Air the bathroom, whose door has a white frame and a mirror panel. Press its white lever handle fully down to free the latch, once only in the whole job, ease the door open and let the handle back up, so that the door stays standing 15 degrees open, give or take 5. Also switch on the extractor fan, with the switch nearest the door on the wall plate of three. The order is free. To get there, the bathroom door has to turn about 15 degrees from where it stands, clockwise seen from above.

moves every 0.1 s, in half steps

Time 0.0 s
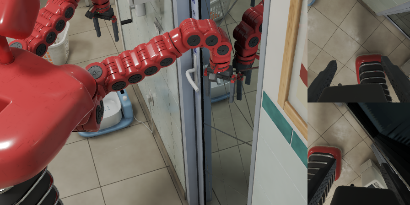C543 R529782551500600500588500452080e480720544 L421777651500600500588500452080e388713614

R498498499500500500466 L497498497500500500460
R480504511493498498500 L505504505503500495460
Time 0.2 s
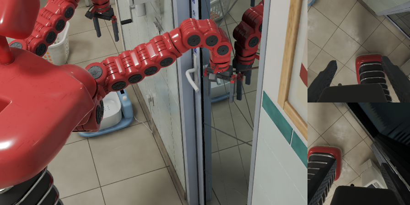C543 R529782551500600500588500452073e480720544 L421776651500600500588500452079e388713614

R455514532483494492500 L519516516507500486460
R435526560471490485500 L532532529511498477460
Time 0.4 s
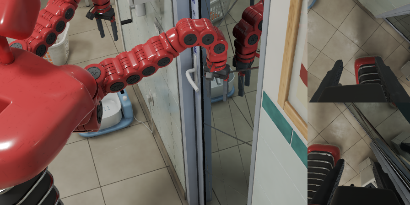C543 R526783553502600495589496454046e478721547 L423778652504600502588498452050e388715615

R426538583463486477500e396560603 L543544540514498467460e471566516
R434546604460482471500e395564612 L553554546518498464460e470570512
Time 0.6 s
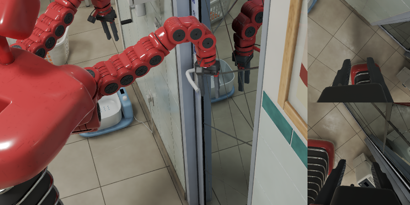C543 R520787561509598485590485458046e470726554 L427782656512599505588492453021e386720616

R451550614458480465500 L562556550523498461472
R464552619463474460500 L568560548527498462500
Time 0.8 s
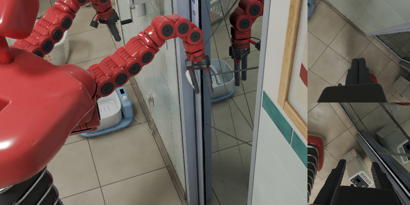C543 R516791570519595474590472466046e462731563 L432787660522597511587486452000e383726617

R475556620468470457500 L575560551531496461500
R479556619478462456500 L579560552537496459500
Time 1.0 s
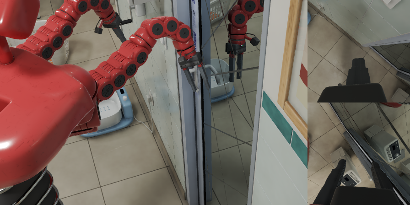C543 R514795580533589467588459477046e454739571 L438792665531593519586481452000e382734616

R478554615489456455500 L582554553541494458500e494608470
R476552605500452459500 L581552551543492460500e503606462
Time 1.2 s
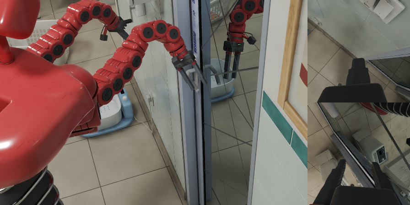C543 R513800590547583469585448489046e448748576 L444797669541587529584477451000e382743614

R473548596509448463500 L580548547546490461500e514610457
R476548585517446469500 L577544544546490463500e522612457
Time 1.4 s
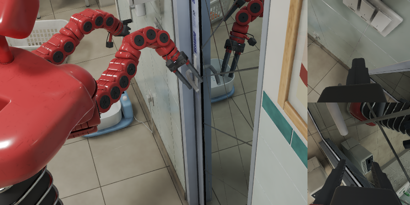C543 R510804598559578478580440500046e442758575 L451801673548578540583474451000e382751611

R482548573522444474500 L574542539543488468500
R485554564524446479500 L567542536540488471500
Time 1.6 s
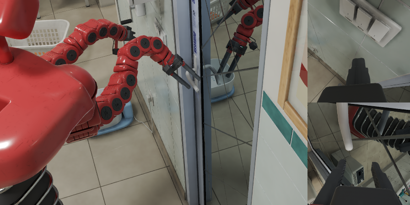C543 R509808604567574492574434508046e441769569 L457805677553569550582472450000e384760607

R496562555524448488500 L562538532537490476500
R504566548523456494500 L554538525530492480500
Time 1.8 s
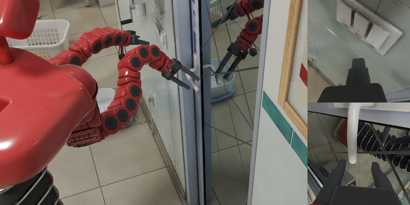C543 R509813608570571506570430514046e445777561 L462808680556560557582472450000e387766605

R518562537520466499500 L544528520523494484500
R523548527515478500460 L533522514516496490500
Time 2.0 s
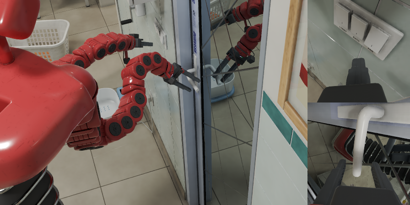C543 R510819612569571516569429517046e449783555 L465811681557554562581471450000e390771604

R519530511508488500460
R512510505506494500460
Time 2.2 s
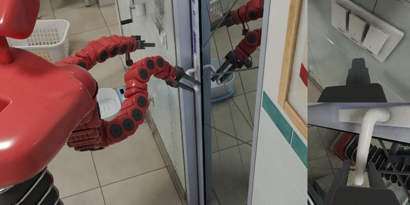C543 R512822613568570519568429518023e451785553 L467812682558552563581471449000e391773603

R504498499504498499470 L500498500
hold
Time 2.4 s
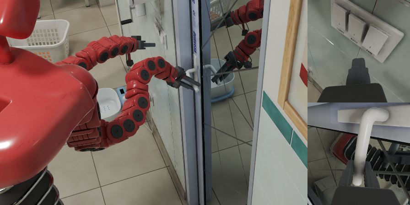C543 R512822613568570521568429517017e452785552 L467812682558552563581471449000e392773603

R499498496500500500500
hold
L499496496
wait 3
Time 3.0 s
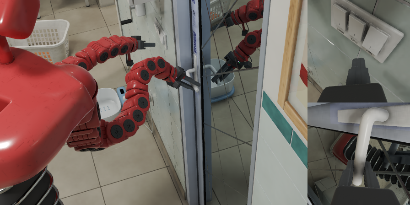C543 R512822613568570521568429517017e452786552 L467812682558552563581471449000e392773603

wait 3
L497496495
hold
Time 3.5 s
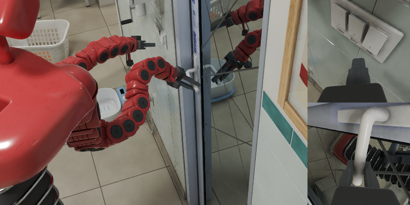C543 R512822613568570521568429517017e452786552 L467812682558552563581471449000e392773603

hold
hold
hold
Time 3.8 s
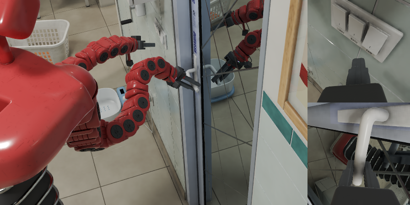C543 R512822613568570521568429517017e452786552 L467812682558552563581471449000e392773603

hold
Le508512498
Le513522493
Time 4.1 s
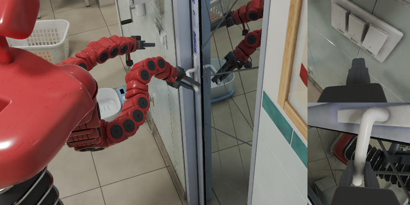C543 R512822613568570521568429517017e452786552 L467812682558552563581471449000e392774603

Le518530489
hold
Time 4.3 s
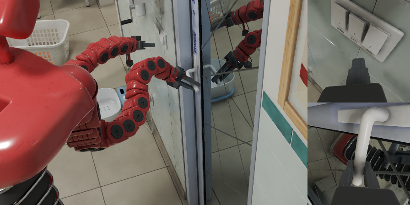C543 R512822613568570521568429517017e452786552 L467812682558552563581471449000e393777601

Le517524494
hold
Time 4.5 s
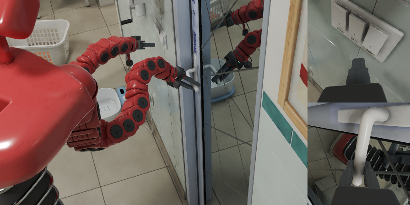C543 R512822613568570521568429517017e452786552 L467812682558552563581471449000e394778601

L501500496e515522494
R500504498509500502500 L508498500502498500500e517506502
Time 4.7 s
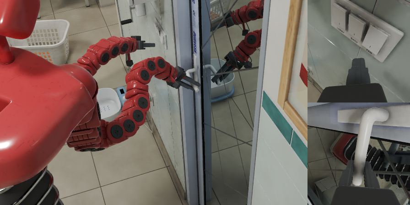C543 R512822613568570521568429517017e452786552 L467812682558552563581471449000e395780600

R499512502520500507500 L520498507e523490511
R498522507534500512500 L530500511e526472520
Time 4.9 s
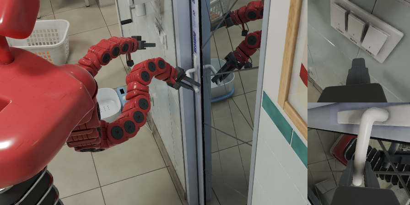C543 R512823613568570524569429514017e453787550 L468812683558551564581471450000e396781600

R494530510541500514500 L535500509500498500500
R493532514546500517500 L534498510
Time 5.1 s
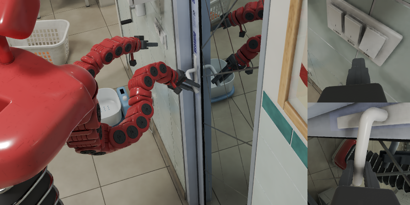C543 R512825614566569532571430506017e455790545 L471813683557551564582471450000e398778601

R494534518548500517500 L532496510
R493532520548500517500 L523498509
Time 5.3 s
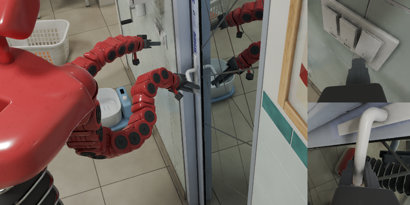C543 R511827615563566541573432497017e457794540 L474813684557552564582471450000e401774603

R491532523550500518500 L520492505
R490530525550500518500 L516492504
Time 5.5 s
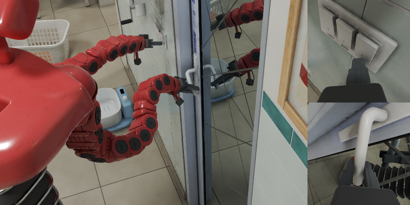C543 R511830617560563550576436488017e458798536 L475813685557551564582471450000e403771604

R490528527550500518500
R490524527544500518500
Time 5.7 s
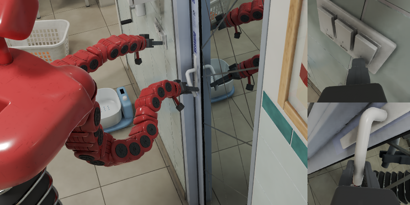C543 R510832619558557558578442479017e458802532 L476813685557552564582472451000e404768605

R489518523537500515500 L504498499
R496512517526500512500 L494498493500502500500e484504502
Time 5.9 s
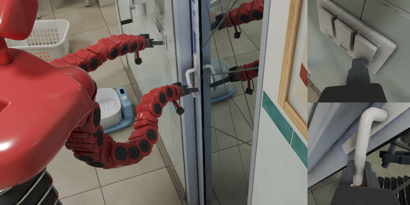C543 R510834621556552564580447473017e457806530 L476813685557552564582471451000e404768605

R503506514 L481492484e466526490
R514504515503504505500 L461484471e452546473
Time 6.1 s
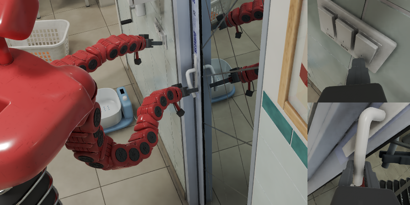C543 R510834622556550567581449471017e457807529 L475813684557552564582472450000e402770605

R529504517495506503500 L436476459e439560450
R548500517490508501500 L415470452e444562428
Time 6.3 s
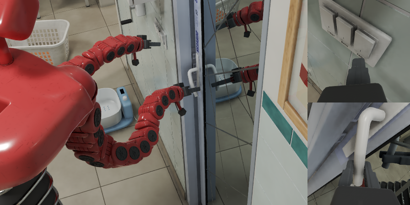C543 R513834623556550566580449470017e457806532 L472811681557552564582472449000e398775602

R567492518488508495500 L402460449e460550415
R583486518487506489500 L403460451500498498540
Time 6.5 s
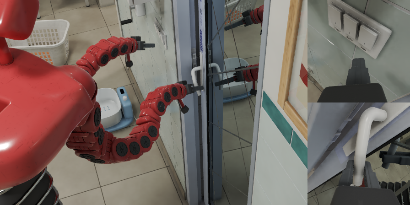C543 R517834624559552562579447470017e458804536 L465809676557552564581472449000e394780595

R595478515484502488500 L412468456500498498540
R596474512480500487500 L431480466500498498540
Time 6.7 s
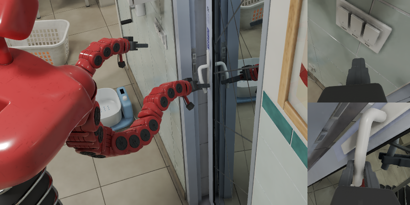C543 R525832626562552559576442471017e460801541 L458805672558551564581472449000e393782588

R591470508477498489500 L456490482500498500540
R582470506475498490500 L477496491500498500540
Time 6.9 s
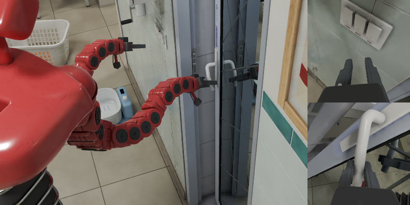C543 R533830627564553555573437475017e462795547 L453804670558551564581471449029e392783584

R571470502473498492500 L489500497498498500540
R560468501469498493500 L493500498500498500536
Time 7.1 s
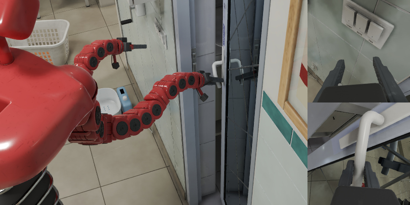C543 R540828627566555551572433480017e464790553 L453804670557551564582471450058e393784583

R549468498466498494500
R534470497466496496500 L496498499500500500500
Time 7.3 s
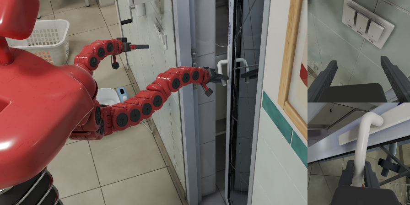C543 R545825627567559545570430486017e465782559 L452805670557551564582471450080e393784583

R522472496468496498500
R512476497473496499500
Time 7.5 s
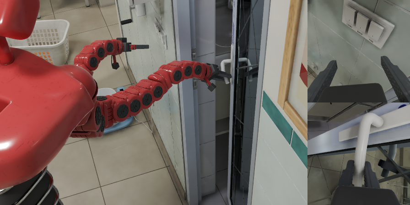C543 R548823627567562540570429493017e466775564 L452804670557551564582471450080e393784583

hold
hold
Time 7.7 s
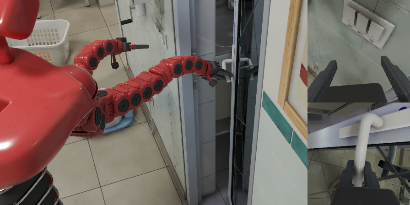C543 R548822626567565536570429498017e466770567 L452804670557551564582471450080e393784583

hold
hold
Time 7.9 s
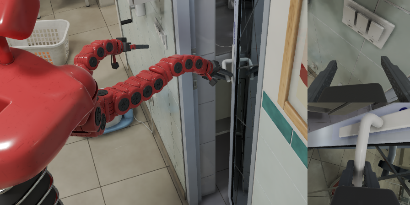C543 R548822626567565536570429499017e466770567 L452804670557551564582471450080e393784583

hold
hold
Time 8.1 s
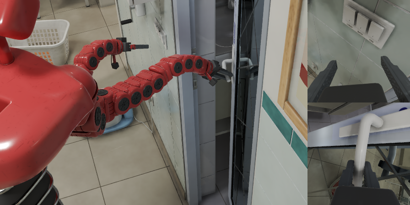C543 R548822626567565535570429499017e466770567 L452804670557551564582471450080e393784583

hold
L498498500
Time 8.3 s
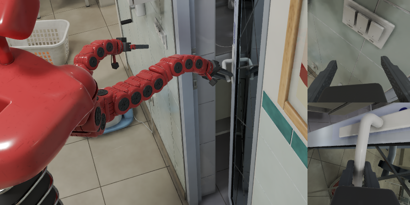C543 R548822626567565536570429499017e466770567 L452804670557551564582471450080e393784583

L499498502
hold
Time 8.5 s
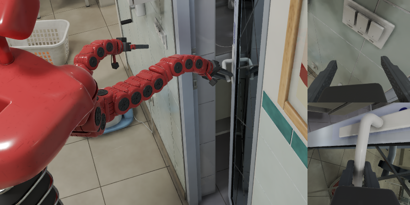C543 R548822626567565536570429499017e466770567 L452804670557551564582471450080e392784583

hold
hold
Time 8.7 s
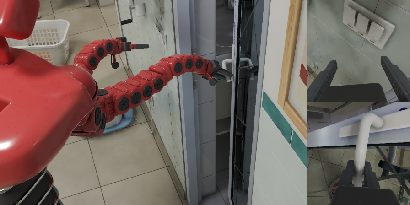C543 R548822626567565536570429499017e466770567 L452804671557551564582471450080e392783583

hold
R498496500500498500530
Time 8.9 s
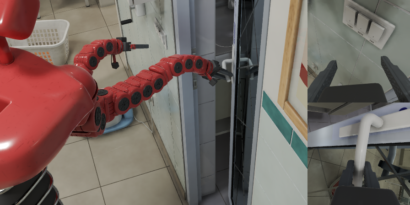C543 R548822626567565536570429499017e466770567 L452804671557551564582471450080e392783583

hold
hold
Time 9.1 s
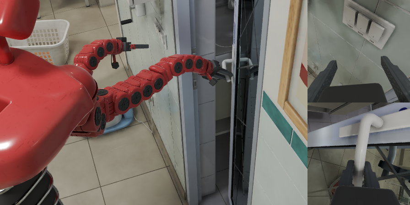C543 R548822626567565536570429499022e466769568 L452804671557551564582471450080e392783583

L500498498
hold
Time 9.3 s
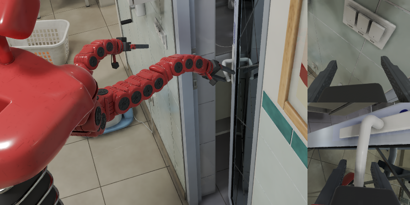C543 R548822627567565536570429500047e467769568 L452805671557551564582471450080e392783583

hold
R497496495
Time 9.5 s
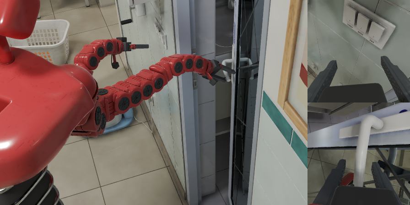C543 R548822627567565536570429500047e467769567 L452805671557551564582471450080e392783583

R487488489
R470472479502502500517 L498498499
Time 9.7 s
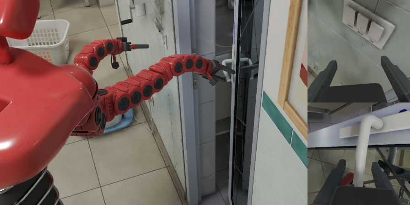C543 R548822627566565536570429499047e466770567 L452804671557551564582471450080e392783583

R446454468e461528462
R425440466
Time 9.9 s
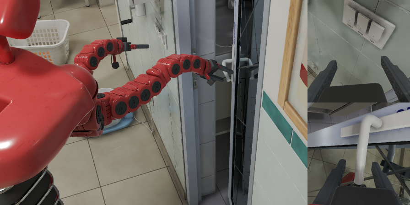C543 R545819624566566536571429499047e463773564 L452805671557551564582471450080e392784583

R412434465500500498533
R410438470500498498500
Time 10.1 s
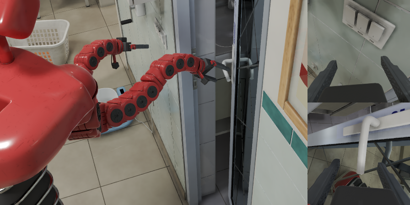C543 R538814621567565536570429498075e461776558 L452805670557551564582471450080e392783583

R417452476
R444472483 L500498500
